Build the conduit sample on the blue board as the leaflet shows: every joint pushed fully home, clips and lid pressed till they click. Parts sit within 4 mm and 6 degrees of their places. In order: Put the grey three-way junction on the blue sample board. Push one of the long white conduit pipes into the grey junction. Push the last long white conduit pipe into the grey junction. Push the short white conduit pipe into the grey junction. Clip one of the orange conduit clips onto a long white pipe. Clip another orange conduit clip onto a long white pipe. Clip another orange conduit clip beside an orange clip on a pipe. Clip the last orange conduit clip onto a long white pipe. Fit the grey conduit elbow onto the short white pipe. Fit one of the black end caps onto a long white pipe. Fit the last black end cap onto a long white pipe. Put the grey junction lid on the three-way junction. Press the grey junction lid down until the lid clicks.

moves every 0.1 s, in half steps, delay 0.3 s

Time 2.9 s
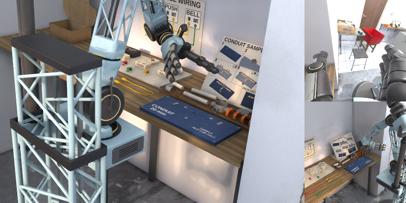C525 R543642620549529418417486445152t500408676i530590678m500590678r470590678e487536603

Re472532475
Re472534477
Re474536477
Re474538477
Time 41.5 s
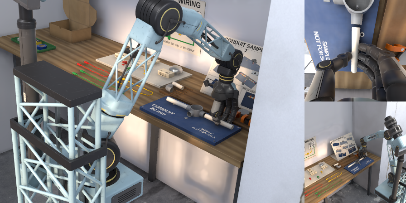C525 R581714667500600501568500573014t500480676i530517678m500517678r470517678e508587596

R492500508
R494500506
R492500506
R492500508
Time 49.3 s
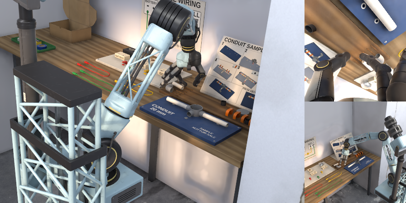C525 R551702734512598518401511507025t500474676i530625657m500522678r470624657e519597615

R487504538488464502500
R485504538490464502500
R485504538490464504500
R485504538490462504500
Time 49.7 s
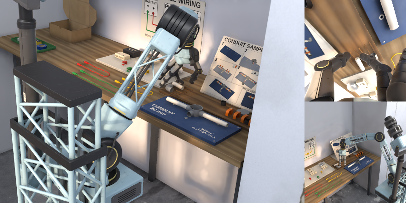C525 R548703742507599511402509480025t500475676i530625657m500523678r470624657e525604623

R487506536490464504500
R487510534492468504500
R489516528494474504500
R494514516496484502500
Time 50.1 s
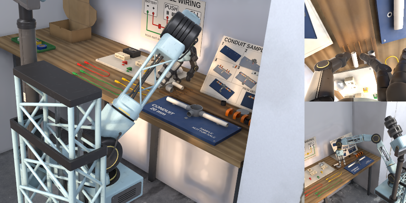C525 R545704750503600505412505453025t500475676i530625657m500523678r470624656e530613633

hold
hold
hold
R504516504500500500500
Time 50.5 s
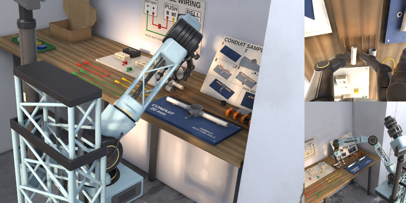C525 R543706755500600500422500437025t500475676i530625657m500523678r470624656e532620641

R506530506
R504538504e514518508
R500532500
R500528500
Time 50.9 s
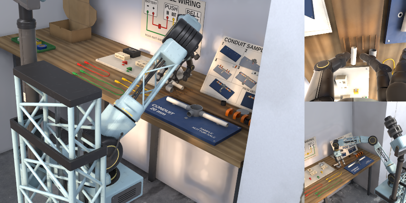C525 R543707755500600500422500437025t500475676i530625657m500523678r470624656e532621641

R500522500
R500510500
hold
hold
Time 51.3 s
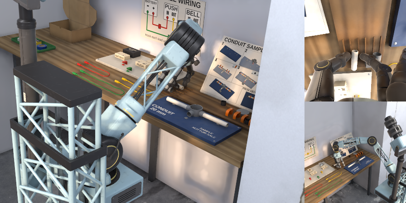C525 R543714756500600500422500437025t500475676i530625657m500523678r470624656e534624643

Rt500503500m500497500
Rt500505500m500495500
hold
Rt500505500m500495500
Rt500505500m500501500
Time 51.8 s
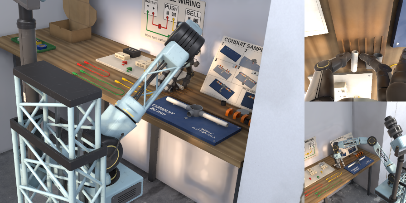C525 R543715756500600500422500437024t500476676i530625657m500523678r470624656e534624643

Rt500503499i500499501m500495498r500500501
Rt500504498i500496503m500491497r500498503
Rt500504498i500494505m500490497r500493506
Rt500506498i500493506m500489497r500493506
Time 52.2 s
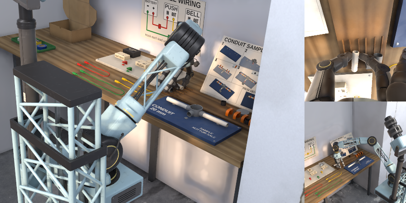C525 R544715756500600500422500437017t500480676i530625657m500520678r470624656e534624643

Rt500507497i500492506m500488496r500492506
Rt500508497i500492506m500487496r500492506
Rt500509497i500492506m500487495r500492506
Ri500492505m500486495r500492505
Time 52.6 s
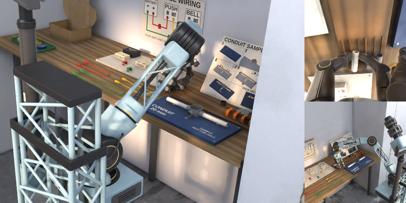C525 R543715756500600500422500437015t500480676i530619662m500518678r470619661e534624643

Ri500492505r500492505
Rr500492505e488492504
Ri500494503r500492505e478486506
Re476484508
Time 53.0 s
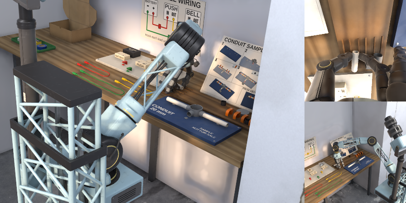C525 R543715756500600500422500437014t500481675i530609669m500518678r470610668e534624643

R502500500i500495502r500496502e478486506
R502492500i500495502e480486504
R502478498i500495502r500498500e482486502
R500456498
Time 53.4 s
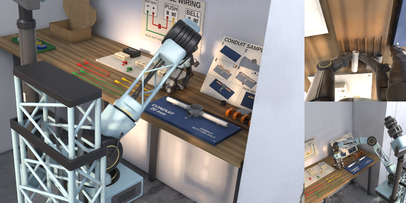C525 R543716756500600500422500437014t500481675i530601673m500518678r470601674e531622644

R498442490502504500500r500497501
R497450468506514496500
R497466444510526494500
R495478430514532494500
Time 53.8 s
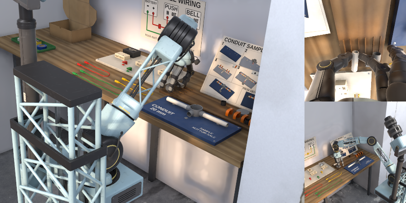C525 R544711756500600500422500437014t500481676i530596676m500518678r470597675e527619644

R495488426516532496500
R495494426516532496500
R493494426516532496500
R493492426516532496500
